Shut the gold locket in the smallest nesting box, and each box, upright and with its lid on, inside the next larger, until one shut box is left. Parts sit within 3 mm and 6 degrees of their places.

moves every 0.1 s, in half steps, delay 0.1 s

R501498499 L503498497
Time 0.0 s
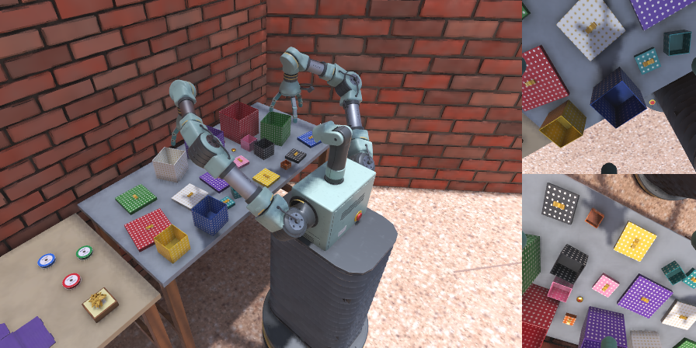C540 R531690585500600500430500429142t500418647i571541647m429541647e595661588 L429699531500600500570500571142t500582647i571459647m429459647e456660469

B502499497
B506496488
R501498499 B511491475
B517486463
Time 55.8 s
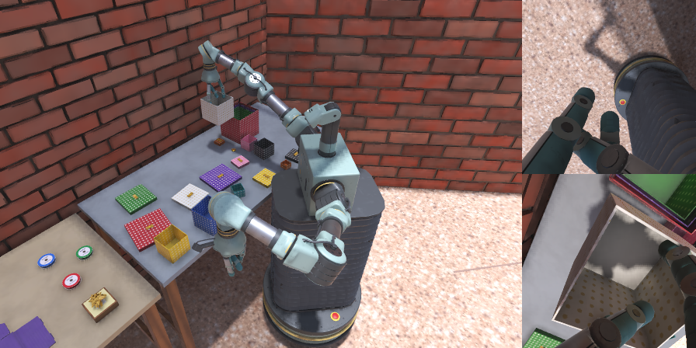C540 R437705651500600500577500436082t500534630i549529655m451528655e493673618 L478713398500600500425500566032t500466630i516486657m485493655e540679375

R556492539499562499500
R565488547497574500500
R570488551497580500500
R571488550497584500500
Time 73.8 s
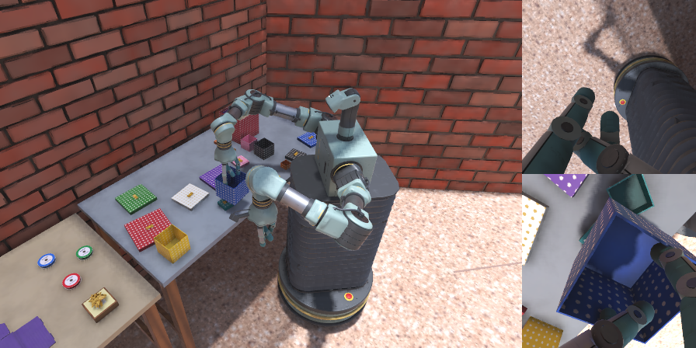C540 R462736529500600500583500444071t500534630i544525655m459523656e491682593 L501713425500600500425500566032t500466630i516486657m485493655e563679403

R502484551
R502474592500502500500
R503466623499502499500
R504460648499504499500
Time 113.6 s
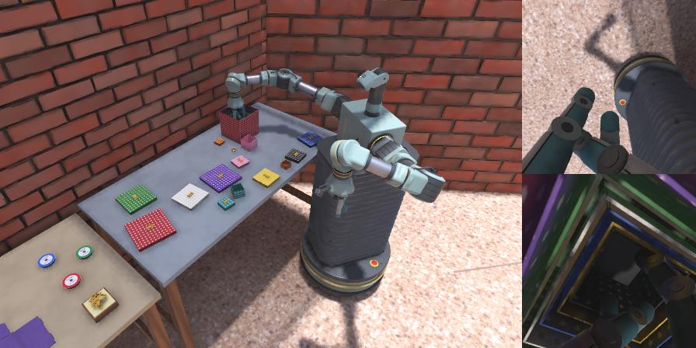C540 R464757677502600498578497437050t500534630i532517656m475514656e533699689 L565713456500600500413500549032t500466630i516486657m485493655e630679446

hold
R503496500i492500501m506496500
R503492500i482495499m507494499
R503476500i480495498m508494499
R503454500i487497499m508495499
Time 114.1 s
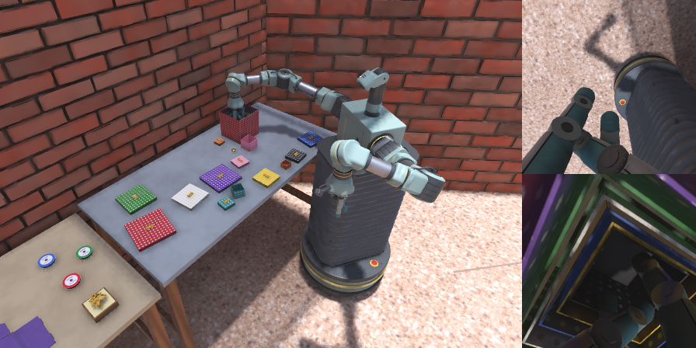C540 R464756677502600497578497437040t500534630i523515657m479511656e533699689 L565713456500600500413500549032t500466630i516486657m485493655e630679446

R503426500i493498499m504498500
R503406500
R503402500i498499499
R504410498
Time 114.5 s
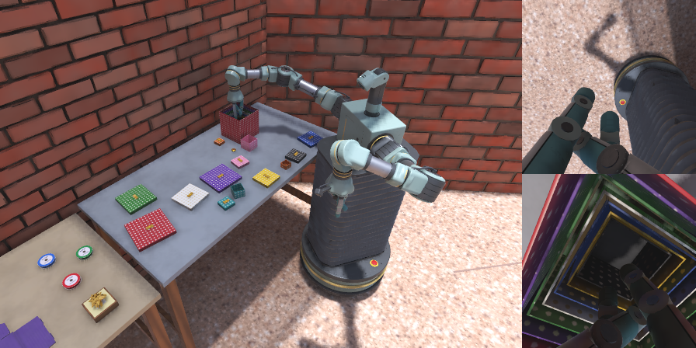C540 R464744677502600497578497437030t500534630i513512656m484508656e533694687 L565713456500600500413500549032t500466630i516486657m485493655e630679446

R503432500m500501500
R503452500
R503474500
R503486500m500500499
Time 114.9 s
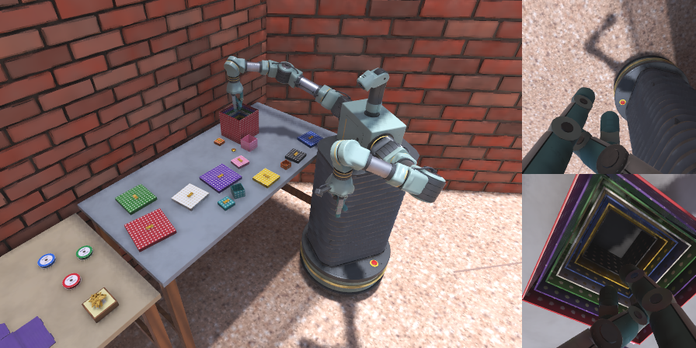C540 R464733677502600497578497437030t500534630i513512655m485508656e533687683 L565713456500600500413500549032t500466630i516486657m485493655e630679446

hold
hold
hold
Rt500495504i503502501m496502501
Rt500470519i518509502m483510502
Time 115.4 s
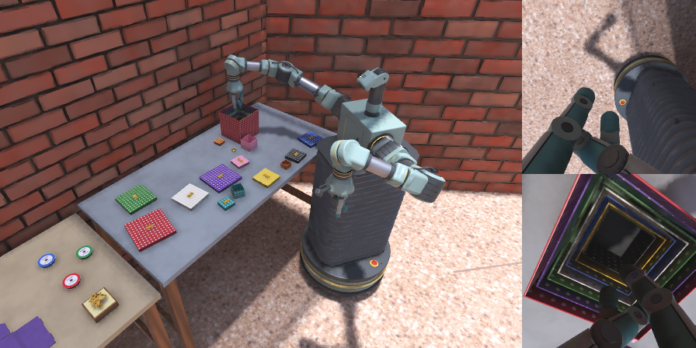C540 R464733677502600497578497437030t500534630i513512655m485508655e532686682 L565713456500600500413500549032t500466630i516486657m485493655e630679446

Rt500438526i538519499m463521499
Rt500413518i545521495m454527494
Rt500415499i539519491m462523491
Ri527514491m475515491
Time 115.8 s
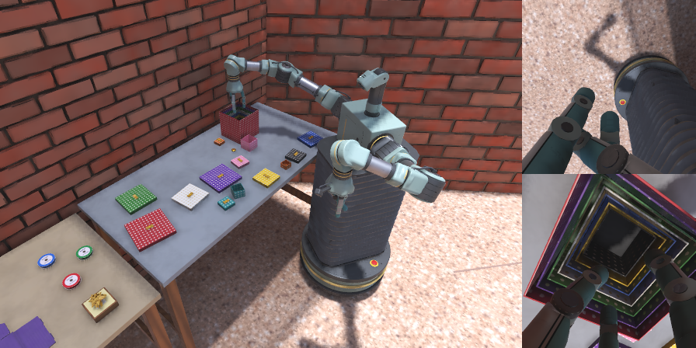C540 R464733677502600497578497437070t500475656i544527656m454526656e532686682 L565713456500600500413500549032t500466630i516486657m485493655e630679446

Rt500472491
hold
Ri503501498
R503498491500506500500t500508499i494496499m506496499
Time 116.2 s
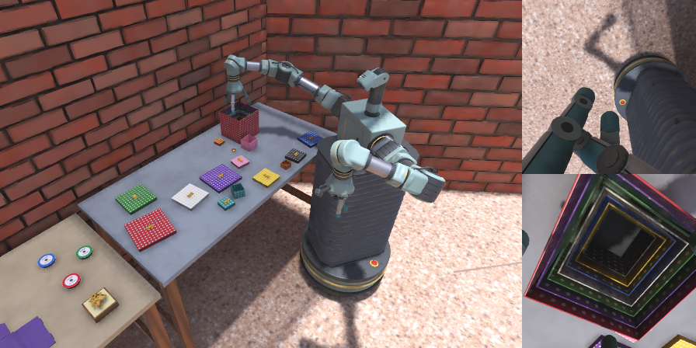C540 R464733677502600497578497437142t500419647i570541648m430540647e532686682 L565713456500600500413500549032t500466630i516486657m485493655e630679446

R501500473500518500500t500513500i490494500m510494500
R500500445501534501500t500512500i491495500m510494500
R496502414501552501500t500509499i491495499m509495499
R495502388501568501500i491495499m509495499
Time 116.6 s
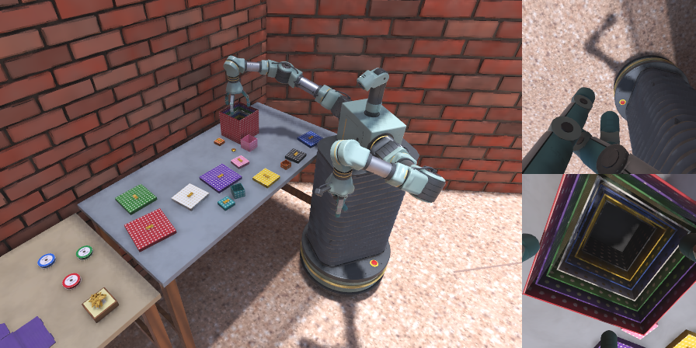C540 R464733673502600498572497431125t500430647i561535647m439535647e532686682 L565713456500600500413500549032t500466630i516486657m485493655e630679446

R494502374501578501500t500505500i491495500m510494500
R494502371501580501500t500505500i490494500m511494500
R493502376503578500500t500507500i490494500m511494500
R493502390503570500500t500508500i490494500m511494500
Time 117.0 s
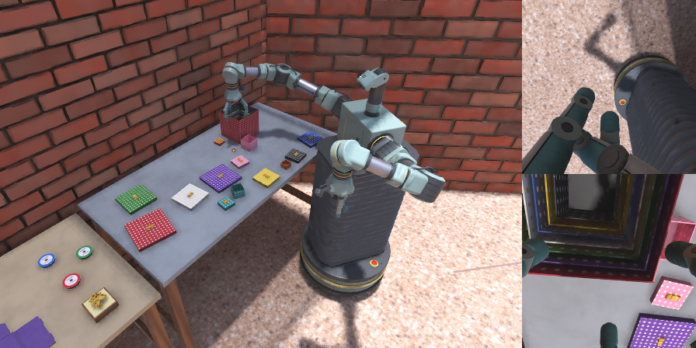C540 R462734653500600499537499407103t500437647i550529647m451529647e528687676 L565713456500600500413500549032t500466630i516486657m485493655e630679446

R497502407501560501500t500508500i490494498m511494496
R498502429500546500500t500508500i490494494m510494492
R500500450500532500500t500508500i490494491m511493488
R500498470500520500500t500509500i489493488m510494490
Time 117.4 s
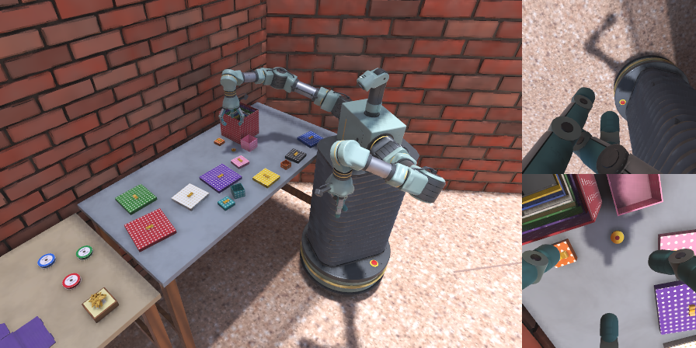C540 R461734636500600500501500400075t500447647i537522644m465521643e524688667 L565713455500600500413500549032t500466630i516486657m485493655e630679446

Rt500512494i490494491m509494494
Rt500512491i492495495m503498498
Rt500512488i497499499m503498499
Rt500512491i497499499m502499499
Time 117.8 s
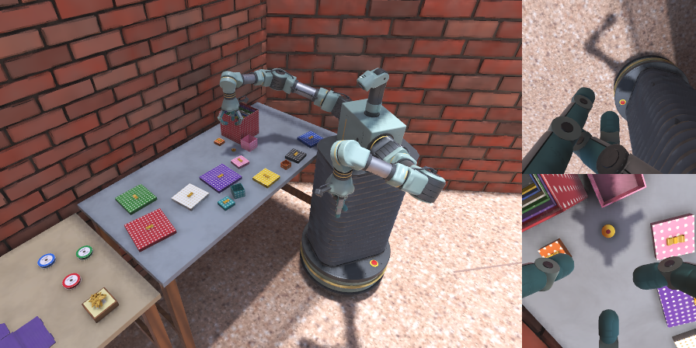C540 R461734632500600500492500400048t500461642i525514633m475514633e523688664 L565713455500600500413500549032t500466630i516486657m485493655e630679446

Rt500509495i499499500
Rt500503501i494496497m506497497
Rt500493504i499499500m501500500
Rt500498499
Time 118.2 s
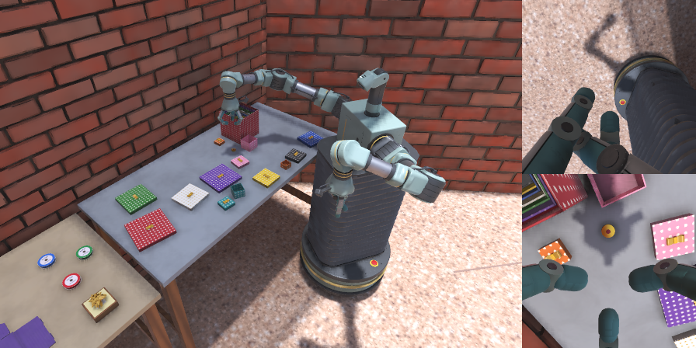C540 R461734632500600500492500400036t500472634i522513632m478513632e523688664 L565713455500600500413500549032t500466630i516486657m485493655e630679446

R503498503t500504497
hold
hold
R501498501
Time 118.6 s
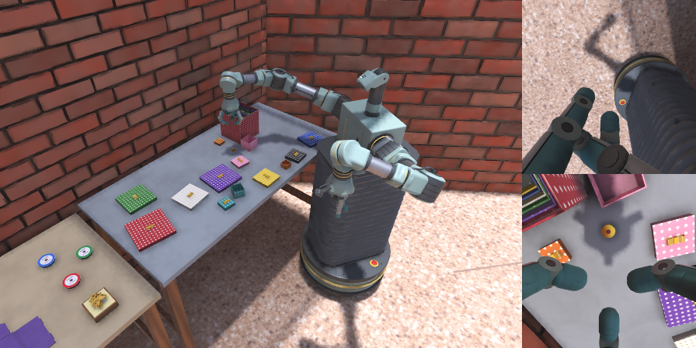C540 R461735632500600500492500400036t500473633i522512632m478513632e523688664 L565713455500600500413500549032t500466630i516486657m485493655e630679446

hold
hold
R503518503
R503540503
R503562503
